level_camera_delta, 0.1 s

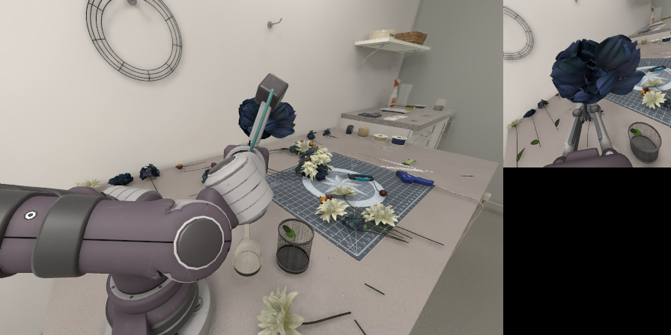R -4 113 314, 3 18 98, 100 7 -4, 2. Camera 419, 0 43 90, 100 0 0

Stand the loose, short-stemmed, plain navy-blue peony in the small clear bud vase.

R500513499499500499498
